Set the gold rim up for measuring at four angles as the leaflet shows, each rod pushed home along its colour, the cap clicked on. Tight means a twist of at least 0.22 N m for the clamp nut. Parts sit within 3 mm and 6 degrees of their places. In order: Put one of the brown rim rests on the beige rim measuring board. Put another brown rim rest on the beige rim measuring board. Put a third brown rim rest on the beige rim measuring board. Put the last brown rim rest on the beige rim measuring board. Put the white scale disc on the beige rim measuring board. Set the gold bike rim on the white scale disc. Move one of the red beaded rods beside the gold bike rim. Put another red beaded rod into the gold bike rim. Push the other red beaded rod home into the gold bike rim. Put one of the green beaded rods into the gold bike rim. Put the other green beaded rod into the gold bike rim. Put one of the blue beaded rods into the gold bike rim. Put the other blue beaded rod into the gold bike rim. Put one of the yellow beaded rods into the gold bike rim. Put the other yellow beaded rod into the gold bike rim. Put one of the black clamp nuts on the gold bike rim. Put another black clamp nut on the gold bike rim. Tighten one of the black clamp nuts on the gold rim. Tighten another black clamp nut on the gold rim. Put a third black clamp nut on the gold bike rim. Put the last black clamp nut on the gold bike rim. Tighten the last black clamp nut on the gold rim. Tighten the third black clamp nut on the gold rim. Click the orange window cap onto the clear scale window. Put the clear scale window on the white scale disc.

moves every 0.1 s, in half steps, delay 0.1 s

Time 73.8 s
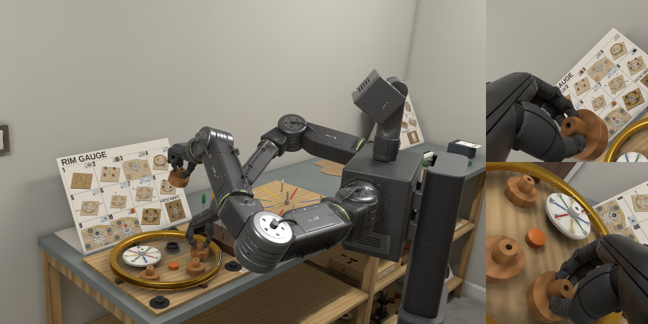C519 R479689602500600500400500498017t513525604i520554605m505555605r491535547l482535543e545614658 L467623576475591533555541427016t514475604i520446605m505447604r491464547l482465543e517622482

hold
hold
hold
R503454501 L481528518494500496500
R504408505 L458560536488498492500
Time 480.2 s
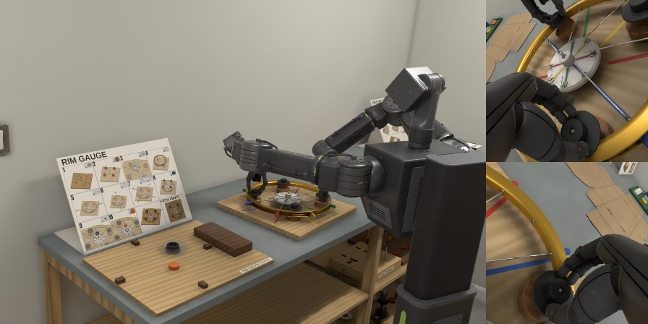C519 R586685718498600496544505590031t513518604i520562606m505562605r492534556l482533550e639599703 L522686713495600498407495464029t513482604i520441605m505440605r492466555l482467550e517629637

R503502501t500498500i500501500m500501500 L501508497t499502500i502494500m500495500
R503506501498502501500 L502506499i502493500m500494500
R503504501m500501500 L502502499
R503498501 L504496499t500501500i501494501
R503494501m501501500 L504490499i501494501m500497501
R503488501e500488494 L504486499i500496501
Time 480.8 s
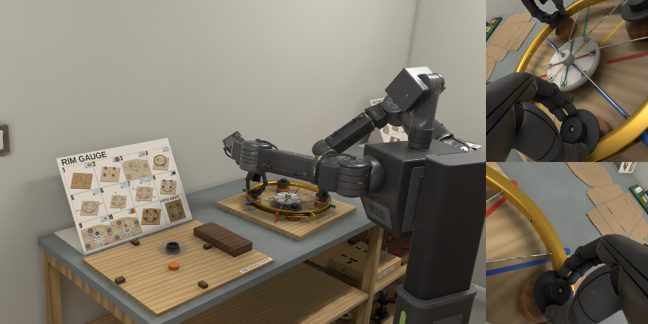C519 R585685718498600495545505589033t513516604i520562605m505562605r492534556l482533550e639599703 L521686713495600498407495464034t512484604i521437605m505436605r492466555l482467550e517629637

R504486499500494500500e501482493 L504484499501494502500i499502500
R503488497500480500500e507482495 L506488498501482502500i499504500m500502500
R504494499500456500500e520482503 L503492497500456500500m500503500
R502498499500426500500e545492521 L504498499500424500500
R504500499500402500500e577516547 L502498499500396500500
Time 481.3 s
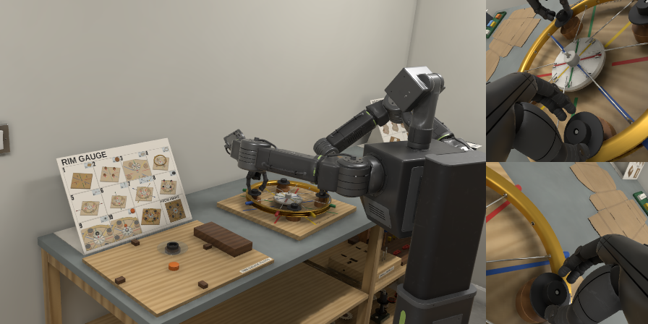C519 R585684718498600495537506593034t513516604i520563606m506563605r492534556l482533550e641596702 L521684713494600497410494457035t513484604i520437606m505436605r492466555l482467550e515628635

R502498499501386502500e597534560 L502498499500382500500
R504498499499380503500 L504498499502376499500
R502498499501378502500 L504498500502374499500
R504500499501378502500 L506496498504372499500
R501500497501378502500 L504496499504372499500e508452503
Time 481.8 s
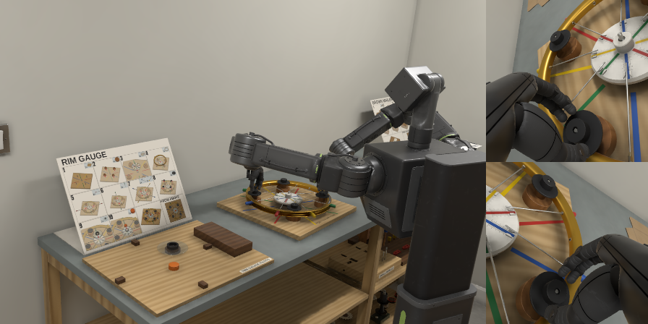C519 R586684718503600494466506594034t513516604i520563606m506563605r492534556l482533550e657599711 L521684713497600493465492407034t513484604i520437606m505437605r492466555l482467550e510620623

R504498499499378503500e578524523 L504496499504372499500e510478513
R504498499498376501500e569538522 L503496501503372501500
R503498501499378503500 L501496502503372503500
R503498501499380503500 L501496502501374504500
R499496503500382504500 L500498500501374504500e538490573
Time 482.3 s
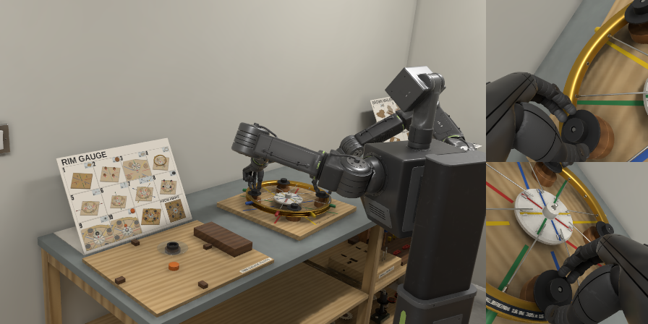C519 R586684717508600497408508538034t513516604i520563606m506563605r492534556l482533550e671603715 L522684713504600494547492412034t513484604i520437606m505437605r492466555l482467550e512613625

R498498501500380504500 L499498498501374502500
R499498498498378505500 L501498497501372502500e560478592
R501500497497378503500 L503498497498372501500e579462600
R503498497497376503500 L503498497499388503500e579460589
R503498497497376503500 L503494497499424503500
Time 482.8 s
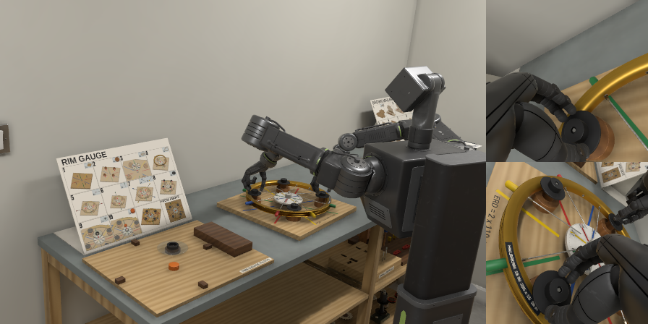C519 R586684718507600503409507460034t513516604i520563606m506563605r492534556l482533550e674619718 L521684713507600499597493477034t513484604i520437606m505437605r492466555l482467550e520610639

R502498495497392503500 L503496497
R500498494498428501500 L503502497e522494522
R500502494 L501506497e517494517
R501506497 Le512498513
R502508499
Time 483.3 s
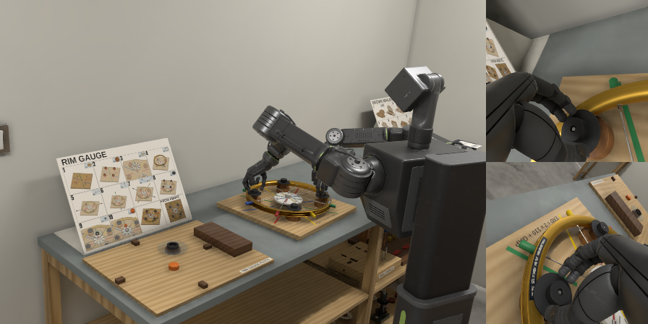C519 R586684718503600504450505413034t513516604i520563606m506563605r492534556l482533550e664628718 L521684713506600501599494510034t513484604i520437606m505437605r492466555l482467550e528606647

hold
hold
L501500497
hold
hold
hold
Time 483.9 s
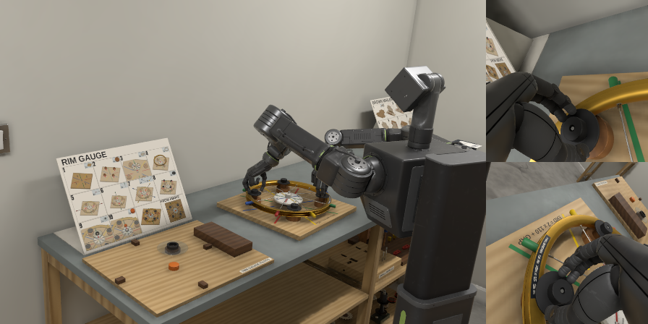C519 R586685718503600505451506413034t513516604i520563606m506563605r492534556l482533550e663628718 L521685713506600501599494510034t513484604i520437606m505437605r492466555l482467550e529605647

hold
hold
L501500497
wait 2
Rt500505500i500494500m500495500 Lt500496500i500507500m500505500
hold
Rt500505500i500494500m500495500 Lt500496500i500507500m500506500
Rt500504500i500494500m500495500 Lt500496500i500502499m500506500
Rt500504500i500496500m499499500 Lt500496500m500501499
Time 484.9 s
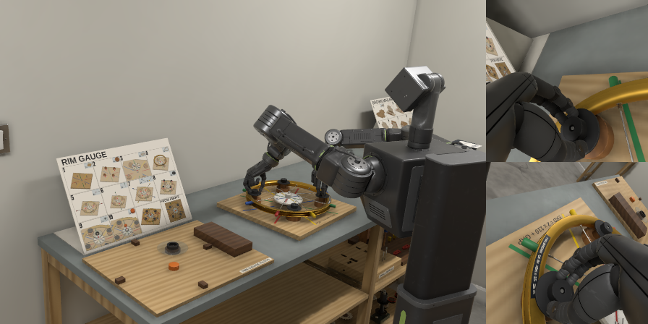C519 R586685718503600505451506413024t513521604i520557606m506558605r492534556l482533550e663628718 L521685713506600501599494510025t513480604i520443606m505442606r492466555l482467550e528606647

Rt500504500i500499500 Lt500496500m500500499
Rt500501500i500496499m500498499 Lt500496500
Rt500506498i499493498m500494498r500500499 Lt500496500i499500500
Rt501511496i499490497m500492497r500500497l500500498 Lt500499500i499501500
Rt501514496i498490497m500491497 Lt501494498i499504499m500504499r500500499
Lt501488496i499508498m500507498r500500497l500500498
Rr500500498l501500498 Lt501486495i499509498m500508497l501500498
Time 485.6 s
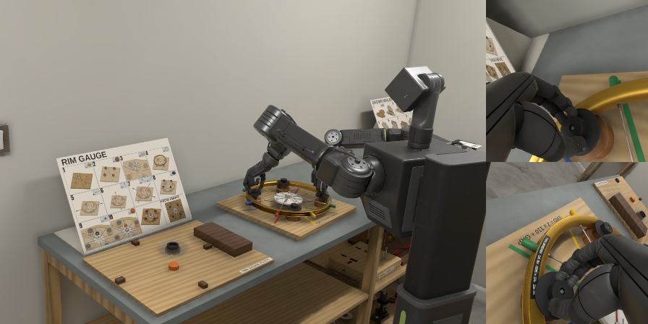C519 R585685718503600505451506413018t513525604i520554606m506557605r492534553l482533548e663628718 L521685713506600501599494510021t513476605i520442605m505442605r492466555l482467550e529606647

R504500499r500500498 L502500499t501487496i499508498
R502508499r500500498l500500498 L502506499t501487496i499508498r500500498l501499498
R502514499 L502512499r500500498
R502520499t502513496r500500498l500500498e493506499 L502518499r500500498l500500498
R503522501500506500500 L502522499500506500500
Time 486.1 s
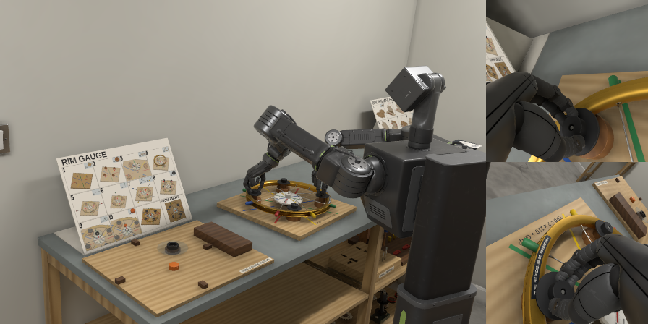C519 R586685718503600505451506413018t512524604i520553605m506556605r492534551l482533546e663629718 L521685713506600501599494510018t513475604i520443605m505444605r492466551l483466546e529606648

R503520501500516500500 L502520499497518499500r500500498l500500498
R503520503500534500500i499494499m499494499r500501498l500501499 L502520499497534499500
R501518504500550500500i499493499 L500520500497550499500
R501518504499564498500e543488506 L502520499497564499500t501486496r500499498l500499499
R500518504499572498500e543480504 L502520499497572499500e461510455
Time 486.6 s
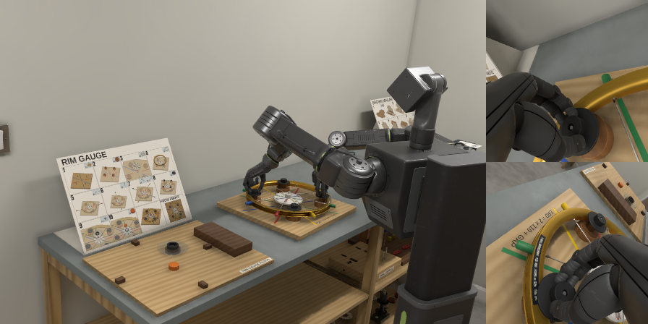C519 R586686717503600504437505423017t509523604i520551605m505556605r492535548l482534544e666628718 L521686713505600501600495492018t513475604i520444605m505444604r492466549l482466544e527606646

R500520506499576498500i499495498m500493498r499501499l500501499e542472503 L503520501497576497500e451528446
R500520506500576500500e537466500 L503520501497576497500e447544442
R501518508500576500500 L501518502499576496500i499507499r499499499l500499499e445556438
R501518508499576498500 L501518502499576498500e452552439
R503518507499578498500 L501518502497576499500e460542443
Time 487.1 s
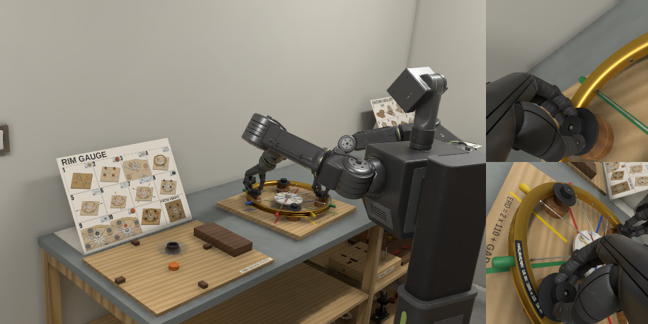C519 R585686717505600503408505462016t506523604i520550604m506556604r491536547l482535543e674621719 L521686713504600498584495445018t513474604i520443605m505444604r492465547l482465543e518610636

R504518509499578498500 L501520502497576499500e470530452
R504516509497568499500e487442488 L501518502497566499500e479518463
R504516509497546499500 L503518501497546499500
hold
L503518503
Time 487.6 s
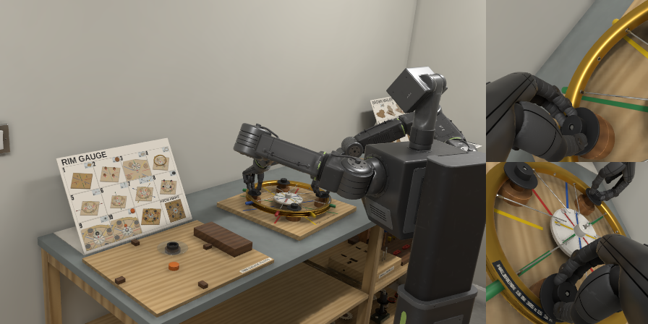C519 R585686716505600500400505504016t508524604i520548604m506556604r491536547l482535543e673609717 L521686712503600497553496416018t516475604i519443605m505444604r491465547l482465543e513615627

hold
hold
R507516512499502498500
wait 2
R505516513499514496500e501506502 L503518503497514499500
R505516513499528496500e499508503 L503518503497528499500
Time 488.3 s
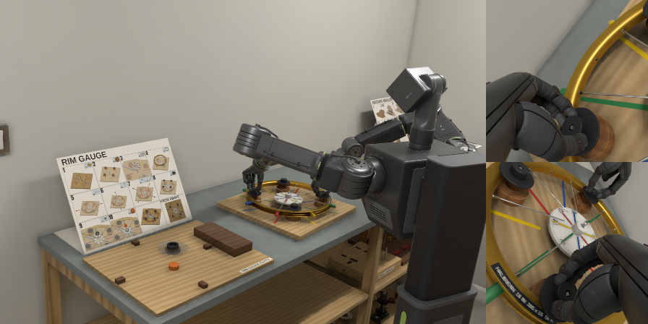C519 R585686716504600500400504506015t509524604i520549604m506556604r491536547l482535543e673608716 L521686712503600496551496414018t516475604i519444605m505445604r491465547l482465543e512615626

R505516513499546496500e496506501 L503518503497546499500
R505516513499556498500e494504500 L503518503496560500500
R507516512499562498500 L505518502496570500500
R508516514499566498500 L505518502496574500500
R508516514499566498500 L505518502497576499500
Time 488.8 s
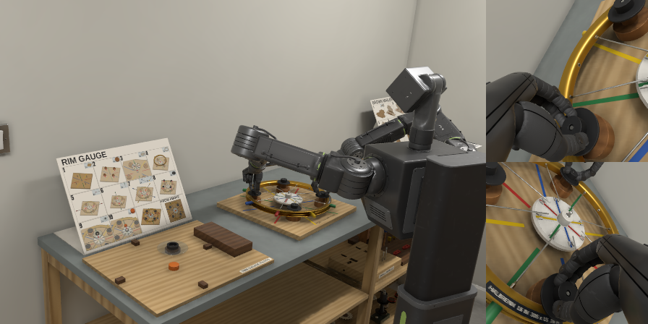C519 R585686716504600498406505535015t507525604i520548604m507557604r491536547l482535543e673608716 L521686712501600495521495402017t517474604i519444605m505445604r491465547l482465543e511615624

R508516514499564498500 L504518500497578499500
R510516513499548498500 L504518500498578501500
L504518500498574501500
R512516513499516498500 L507518501498556501500
hold
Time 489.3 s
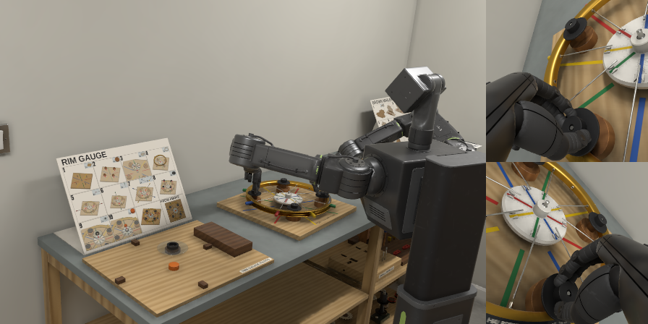C519 R584686716503600497421504561015t506524603i520547603m508557604r491536547l482535543e670610717 L521686713498600496472495404016t521474604i519444605m505446604r491465547l482465543e510621622

L506518500
R512516514
hold
hold
R514514518499506496500t503509498m498494500 L508514499494504500500t495491497i501505499m500503499r500499500
R517512521498506494500t501503499i500499500m499498500 L508508499492504501500t498497500i500502500m500501500r500499500
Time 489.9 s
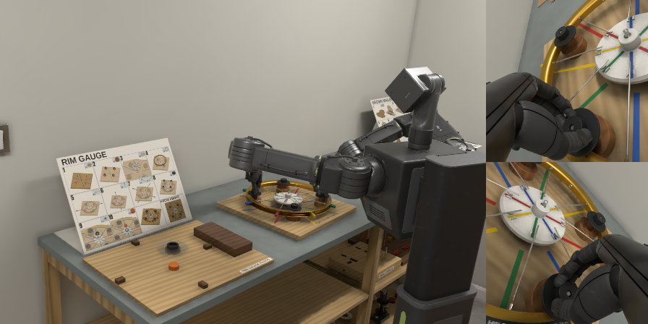C519 R584686716503600497422504563014t510525604i520547603m508557604r491536547l482535543e670610717 L521686713498600496463496407016t522474604i518444605m505446604r491465547l482465543e510623623

R519510525498508494500t500499500i500501500m500501500 L512484497492502501500t500501500i500499500m500499500r500501500e502482506
R519504527498506494500t499499500i500502500 L517460495494498502500t500502500i500499500r500501500
R515478526499502496500t499499500i500503500m500502501e505478496 L533454485497486503500t499503500i500499500m500498500
R505452524499492498500t499499500i500503501m500503501e505466491 L546458475501472502500t500503500i500499500m500499500
R487448527501478502500t499495500i500506501m500506501r500499501l500499501 L557476464503462501500t497507500i500495500m500495500r500500501l500501501
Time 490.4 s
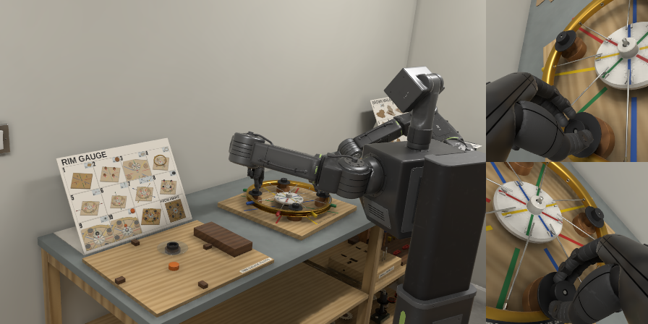C519 R586685719506600495423507564021t511521604i522553604m508559604r491536547l482535543e671609716 L523681712497600493466493406020t522476604i518442605m504444604r491465547l482465543e510620623

R468460522501464504500t501494500i498509500m499505501r500499504 L561488458506458498500t494507500i501496500r500501503l501502503
R454480520502454506500t502495500m498503501r500499503l500498504 L562494456506458498500t493506500m501496500r500501506l500501503
R449492524502448506500t502498500m498499500r500499506 L562496456506458498500t494503501m501498501l500501502
R449496529502448506500m498499500 L564498460506458498500i501500501l500501504
R452496532502448506500r500500504l501500501 L561498463506458498500r500500502l501501504e503484497
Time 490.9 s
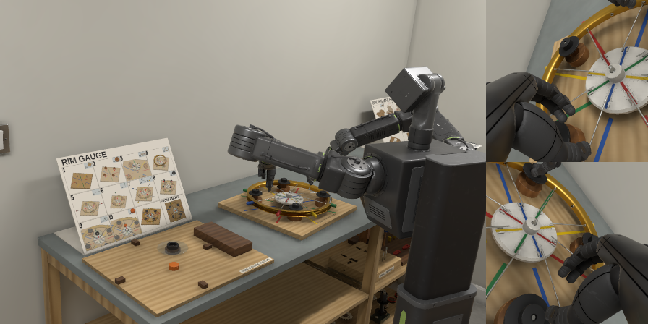C519 R579679724505600497409506542033t512516604i520562605m506563605r491534553l482533546e670607716 L535679704499600496493496400033t514484605i519438605m505438605r492466552l482466546e509613615

R452496530503448507500i500500501r500500502l501500501 L546496475504470499500t499500500i501500500m500499500r500500502e503488501
R455496527503450507500l500500501 L528498484502482499500
R467498520502462506500l500500501 L512498493r500500502l500500501
Rl500500501 Lr500500501
Rl500500501
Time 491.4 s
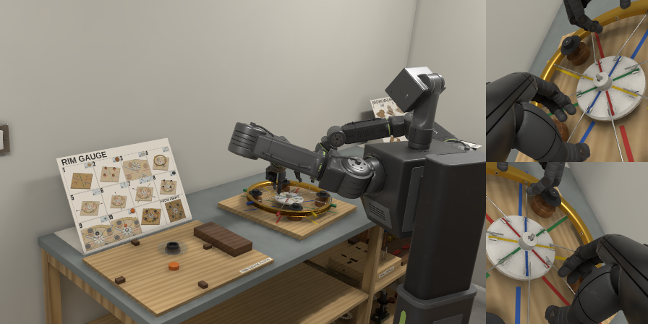C519 R570678730502600499401502511033t512516604i520562606m505563605r492534555l482533548e664616717 L541679700500600498509498400034t513484605i520438605m505437605r492466555l482467550e509611614

Rl500500501
Rl500500502
hold
Ri500501500
Rt513506501i501508500m500504502r500500501l501500500
Rt534521495i502529496m500521503r500500514l501499505
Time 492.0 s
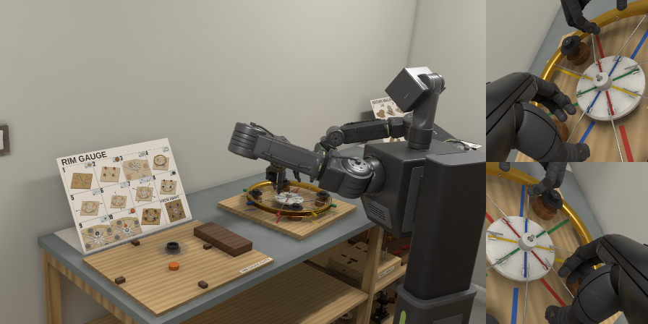C519 R569678730502600500400502509034t512516604i520562606m505563605r492534556l482533550e663617717 L541679700500600498509498400034t513484605i520438605m505437605r492466555l482467550e509611614

Rt543539482i502543487m500542498r497523540l497507525
Rt530551468i502545478m499553485r494566538l489535536
Rt501552462i501527483m498543477r494582512l483565517
Rt489535473r497563486l487561496
Rt492515488i500505495m499507494r500520490l495532489
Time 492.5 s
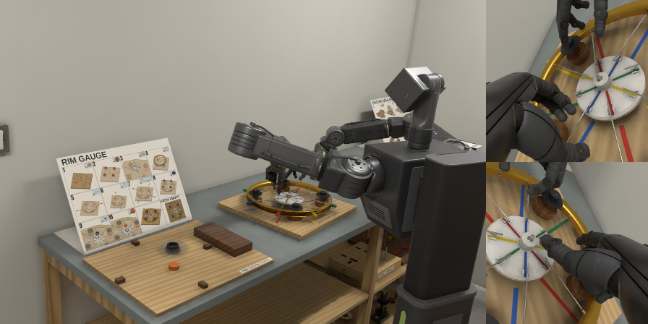C519 R569678730502600500400502509035t559570576i522615587m504620595r486593600l470566588e664617717 L541679700500600498509498400034t513484605i520438605m505437605r492466555l482467550e509611614

Rt497502499i497495505m500494506r500503497l500509493
Rt498488508i492470520m499465519r501483509l501496503
Rt490476511i492441523m500426506r503443508l505467512
Rt480466507i496433512m502423473r505423479l512439496
Rt473464496i499456502m502449460r505442459l513443472
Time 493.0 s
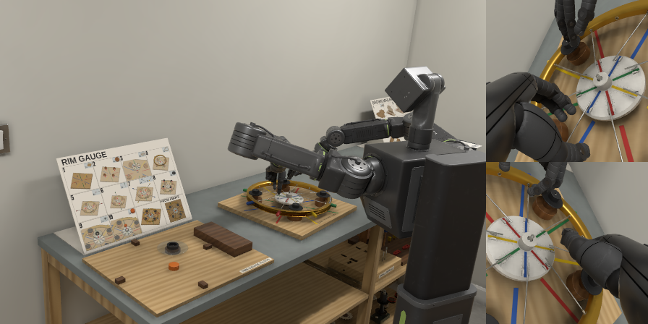C519 R569678730502600500400502509001t545574572i515588604m503587606r487591599l468589583e664617717 L541679700500600498509498400034t513484605i520438605m505437605r492466555l482467550e509611614

Rt480475496i500480497m502483471r503477465l504469466
Rt490487496l504493478
Rt496497497m500499495r500499494l503500492
Rt498498498i501497499m500500496r500500496l502499498
Rl501500497
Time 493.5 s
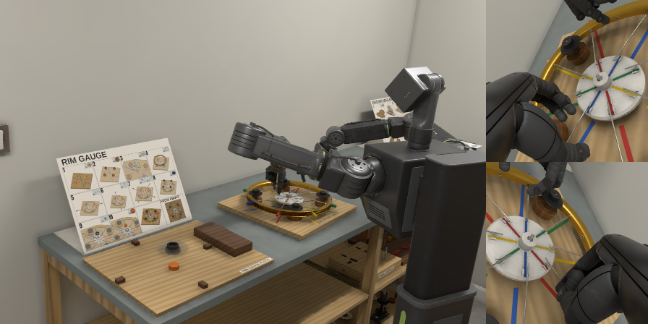C519 R569678730502600500400502509000t520539569i514544605m505536565r492533559l481532552e664617717 L541679700500600498509498400034t513484605i520438605m505437605r492466555l482467550e509611614

hold
Ri500499500l500500497
Rl500500497
hold
Rl500499498
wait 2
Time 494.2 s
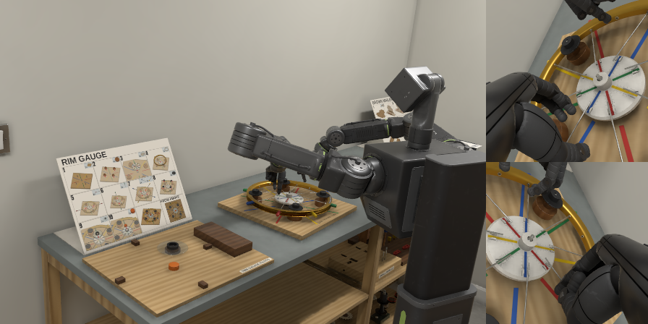C519 R569678730502600500400502509000t518538568i515541605m505536562r492534556l482531546e664617717 L541679700500600498509498400034t513484605i520438605m505437605r492466555l482467550e509611614

hold
R503512469
R504524440e495488498
R504536414e494482496
R506540412e485484495
R505544431e486498497
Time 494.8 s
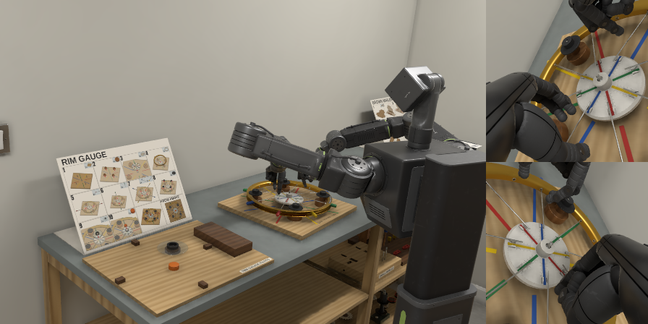C519 R569682722502600500400502509000t518538568i515541605m505536562r492534556l482531546e663615717 L541679700500600498509498400034t513484605i520438605m505437605r492466555l482467550e509611614

R503542460e487510499
R503532481e489514500
R501518493
R502506495
R501500493
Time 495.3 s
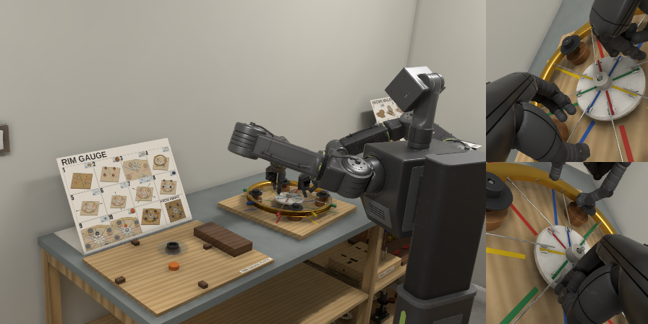C519 R569689715502600500400502509000t518538568i515541605m505536562r492534556l482531546e661615716 L541679700500600498509498400034t513484605i520438605m505437605r492466555l482467550e509611614

hold
R501498493
hold
R501498497
R503486501
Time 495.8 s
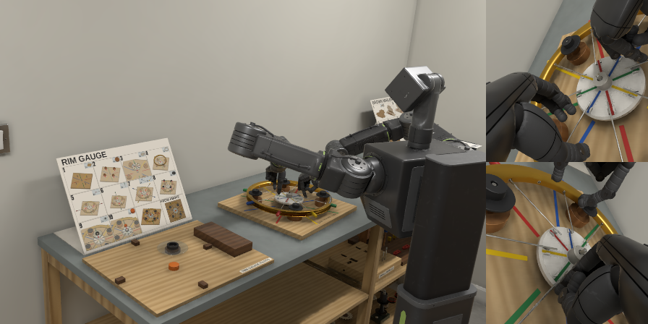C519 R569689714502600500400502509000t518538568i515541605m505536562r492534556l482531546e661615716 L541679700500600498509498400034t513484605i520438605m505437605r492466555l482467550e509611614

R501474508
R487474527
R467482548
R452492562
R444496570
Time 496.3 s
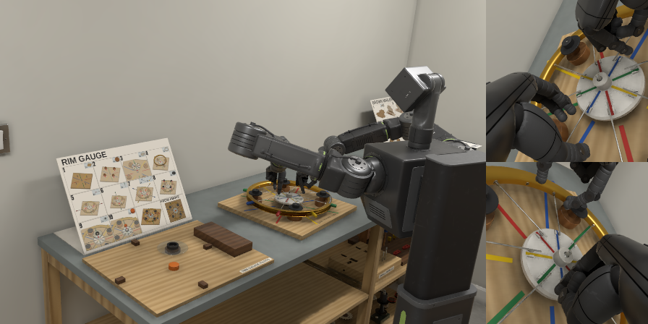C519 R566685719502600500400502509000t518538568i515541605m505536562r492534556l482531546e660616716 L541679700500600498509498400034t513484605i520438605m505437605r492466555l482467550e509611614

R443498572
R446500569
R462512550e446538483
R479524528
R495524509
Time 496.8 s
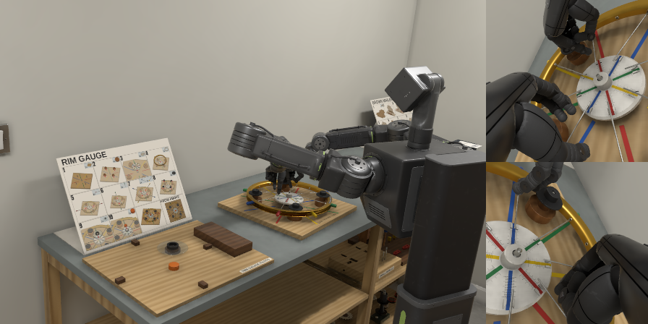C519 R556686732502600499400502509000t518538568i515541605m505536562r492534556l482531546e650625714 L541679700500600498509498400034t513484605i520438605m505437605r492466555l482467550e509611614

R503514501
R506506498
R507502497
hold
R507498497
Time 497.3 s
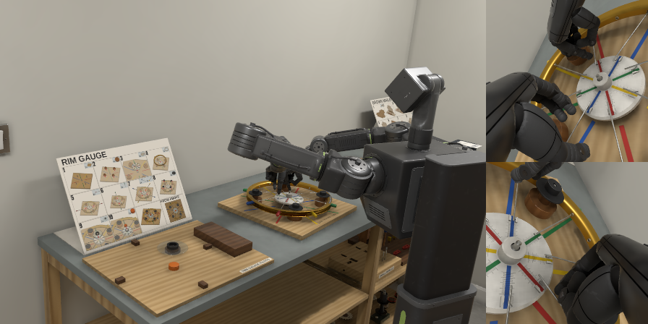C519 R556689732502600500400502509000t518538568i515541605m505536562r492534556l482531546e648626713 L541679700500600498509498400034t513484605i520438605m505437605r492466555l482467550e509611614

hold
R507498497
hold
R504496499
R500484500
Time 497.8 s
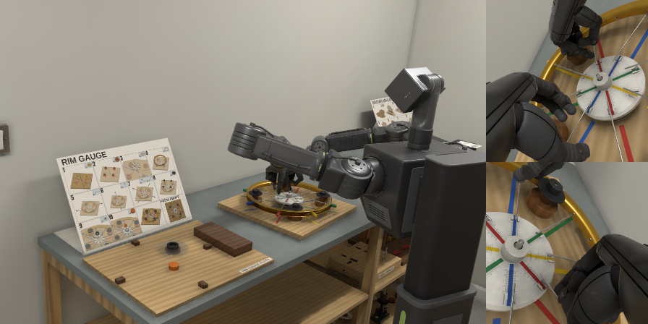C519 R557689732502600500400502509000t518538568i515541605m505536562r492534556l482531546e649626714 L541679700500600498509498400034t513484605i520438605m505437605r492466555l482467550e509611614

R500472500
R522460496
R550456491
R575454487
R583456486
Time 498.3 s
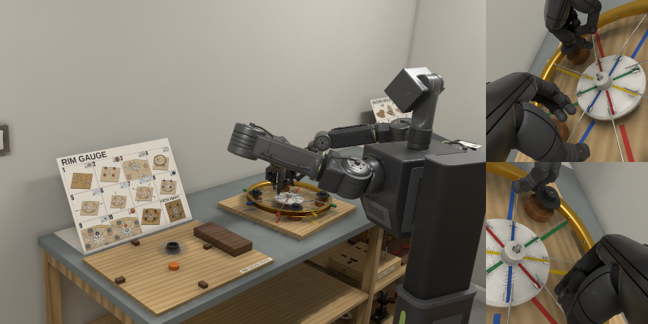C519 R560683732502600500400502509000t518538568i515541605m505536562r492534556l482531546e652623715 L541679700501600498509498400034t513484605i520438605m505437605r492466555l482467550e509611614

R565468489
hold
R516492496
hold
hold
